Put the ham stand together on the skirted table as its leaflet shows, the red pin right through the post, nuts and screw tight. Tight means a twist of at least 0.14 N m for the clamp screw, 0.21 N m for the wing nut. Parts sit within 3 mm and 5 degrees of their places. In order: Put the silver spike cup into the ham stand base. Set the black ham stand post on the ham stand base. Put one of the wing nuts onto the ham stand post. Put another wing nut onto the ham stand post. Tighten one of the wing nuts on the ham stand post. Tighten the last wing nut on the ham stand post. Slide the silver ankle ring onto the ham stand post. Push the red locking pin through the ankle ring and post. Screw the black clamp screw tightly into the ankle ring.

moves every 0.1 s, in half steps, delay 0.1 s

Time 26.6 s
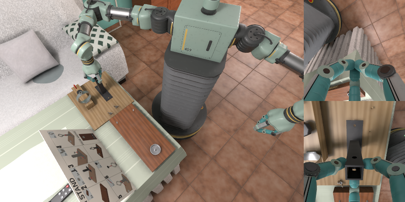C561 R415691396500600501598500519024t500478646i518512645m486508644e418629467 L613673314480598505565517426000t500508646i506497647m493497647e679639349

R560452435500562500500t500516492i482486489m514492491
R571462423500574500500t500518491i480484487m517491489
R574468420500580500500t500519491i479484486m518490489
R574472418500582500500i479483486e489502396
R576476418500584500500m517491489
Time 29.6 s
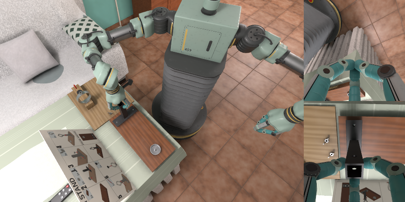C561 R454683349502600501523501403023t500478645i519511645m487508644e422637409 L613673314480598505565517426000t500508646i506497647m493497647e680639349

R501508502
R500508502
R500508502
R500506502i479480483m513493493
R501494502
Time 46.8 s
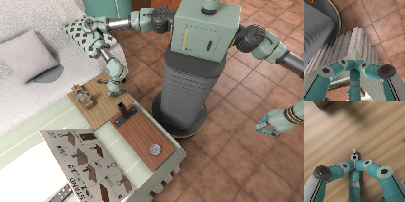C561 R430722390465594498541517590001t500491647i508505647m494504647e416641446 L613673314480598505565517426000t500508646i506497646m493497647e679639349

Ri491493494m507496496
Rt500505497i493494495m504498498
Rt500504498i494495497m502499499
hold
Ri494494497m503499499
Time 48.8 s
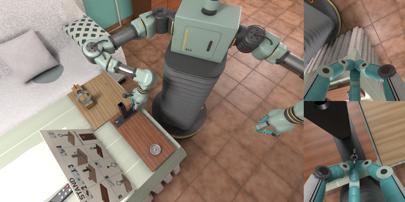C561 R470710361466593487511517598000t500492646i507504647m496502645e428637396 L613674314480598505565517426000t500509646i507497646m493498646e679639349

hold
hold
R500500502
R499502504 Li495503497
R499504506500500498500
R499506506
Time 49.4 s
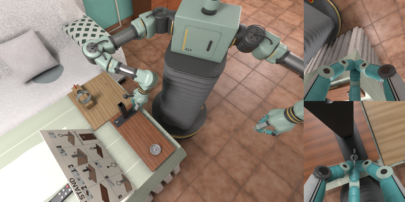C561 R471710361466593487511517598000t500492646i507504647m496502645e428637395 L613674314480598505565517426000t500509646i506497647m493498646e679639349

R499508504t500506497m502499499
R500510502
R500512502
R500512502
R500512502
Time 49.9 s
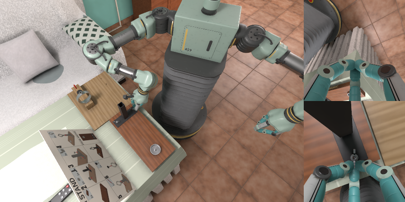C561 R471712361467594488511517598000t500492646i507504647m496502645e428638396 L613674314480598505565517426000t500509646i506498647m493498646e679639349

R500510502
R500510502
hold
R500498502i494492495
Rt501507496i493492494m503498498
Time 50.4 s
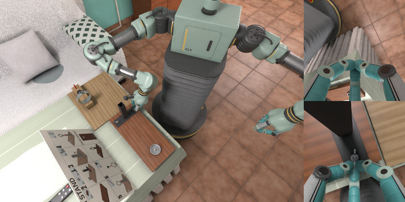C561 R471714361467594487511517598000t500492646i507504647m496502645e428639396 L613673314480598505565517426000t500509646i506498647m493498646e679639349

hold
Rt501507496i493492495
Rt501507497
hold
Rt501506497m502499499
Rt500503498i497496498m501499499
Rt500500499i500500499m499500500
Rt500498500i501501500m499501500
Rt500497500i503501500m498502500
Rt500496500i504501500m496502500
Rt500495500i505502500m493504501
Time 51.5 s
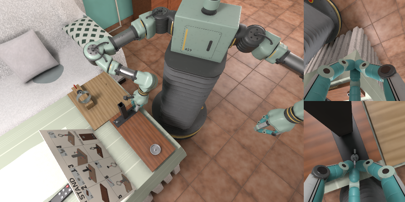C561 R471714361467594487511517598001t500490646i509506646m495503645e428639396 L613674314480598505565517426000t500509646i506498647m493498646e679639349

Ri503502500m493504501
hold
Rm497502501
Lt500497498i496502497
hold
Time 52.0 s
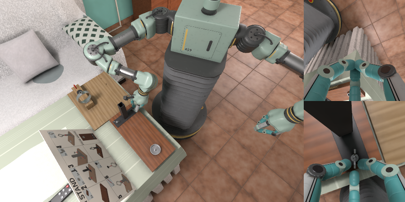C561 R471714361467594487511517598014t500485646i513508646m487508646e428639396 L613674314480598505565517426000t500509646i506497646m493498646e679639349

hold
Lm505503498
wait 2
R494470515503496495500t500494500i505503500m495503500 L458506510500500502500
R490444531507494487500t500486500i512507500m488507500 L417516516
R479428559513486474500t500479500i519511500m481511500 L375526522501500504500
R470434585518480463500t500475500i523513500m477513500 L353530527501500504500
R465458598519478459500t500474500i524514500m476514500 L340532530500500506500
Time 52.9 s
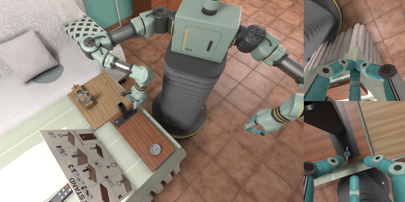C561 R469706367475596491508512599045t500468646i526515647m474515647e425635402 L601677316479598505564518426000t500509646i507497646m493498647e674643343

R470486595519478459500t500473500i524514500m475514500 L337532531500500506500
R478518571514484469500t500473500i524514500m475514500 L337532531500500506500
R486536546510490478500i519511500m481511500 L340534530500500506500
R494532523t500488499 L340534528500500506500i495502498
Rt500495500 L340534528500500506500
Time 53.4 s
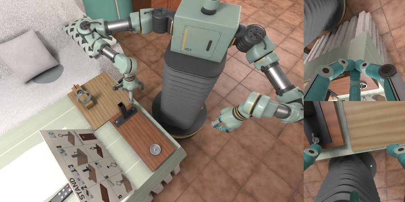C561 R465707382499600499497501600124t500430647i560535647m439535647e416634429 L568684322475597506564521426000t500509646i507497646m493498647e649654328

R501506504 L340534528500500506500
L340534530500500506500m505503497
L340534530500498506500
L340534530500498506500e359516493
L340534530500500506500e364508499
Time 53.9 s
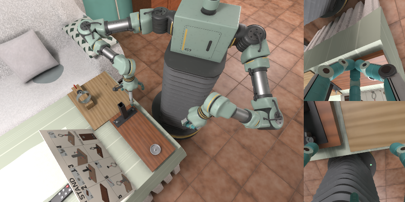C561 R465709383500600500497500600130t500427647i563536647m437536647e416635431 L535691327472596507563524426000t500509646i506497647m494498647e619662322

L340534528500500508500e369498504
L342534528500500508500e367498514
L342534528500500508500e366500524
L342534528500500508500e365494530
L342534528e364494540
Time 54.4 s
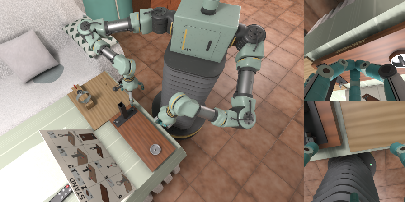C561 R465708383500600500497500600130t500427647i563536647m437536647e416635431 L502699333468594508562527426000t500509646i506497647m494498647e591663323

L343532526500498506500e364492550
L349534526500498506500e368488557
L373544521500498506500e390496559
L402556519500500506500e414504555
L435558512e442508543
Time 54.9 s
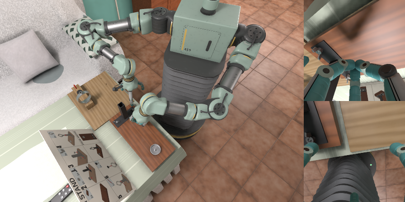C561 R465709383500600500497500600130t500427647i563536647m437536647e416635431 L472707338465593509562530427000t500509646i506497647m494498647e564661333

L461554507499500504500e463512532
L483544504
L495536503
L501530502
L502528500
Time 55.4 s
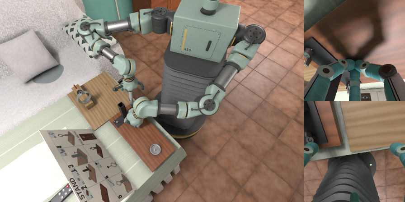C561 R465708383500600500497500600130t500427647i563536647m437536647e416635431 L464716339464593508561531427000t500508645i506497647m494497647e557663339

L504534501t500487493i481511486m519511486
L501540502t500476485i469519472m532519471
L501540502t500471479i464523462m538522460
hold
Lt500474481
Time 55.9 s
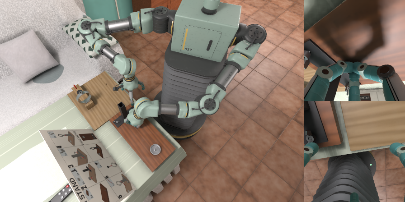C561 R465708383500600500497500600130t500427647i563536647m437536647e416635431 L465717339462592508560531427000t500503643i503494645m494497646e556664339

Lt500474481i465524464
Lt500505504i502503502m502502500
Lt500503504i500504502m503502500
hold
Lt500502503
R497500497 Lt500499500i495508496m512508493
Lt500488492i480517483m527516479
R497500497 Lt500478483i469523468m539523462
Lt500475481i467525464m540524458
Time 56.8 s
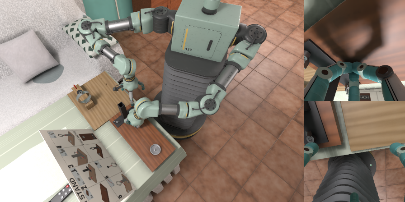C561 R465708383500600500497500600130t500427647i563536647m437536647e416636431 L465717339462592508560531426000t500502643i503493645m492495648e556664339

Lt500476481m539523460
hold
hold
R500502500
R500506500
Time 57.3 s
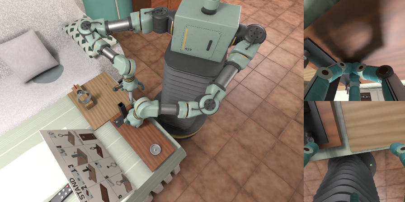C561 R465708383500600500497500600130t500427647i563536647m437536647e416636431 L464718339461592507560531426000t500502643i502493645m493496646e557664339

R500510500
R502512499
R502514499
R502514499
R502514500
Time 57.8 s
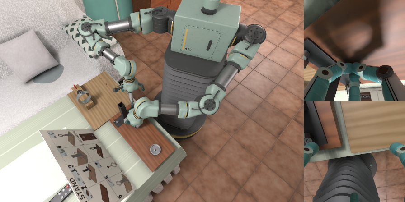C561 R465711382500600500497500600130t500427647i563536647m437536647e416637430 L464718339461592507560531426000t500502643i502493645m493496646e557664339

R502514500500498500500
R505510497
R509506496
R514502495
R516500496
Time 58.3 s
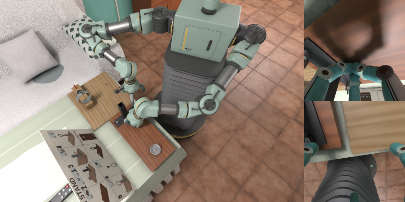C561 R466713382500600500496500600130t500427647i563536647m437536647e416638429 L464718339461592507560531426000t500502643i502493645m493497646e557664339

R514500493
R513500491
R511500488
R509498488
R508498485t500498499
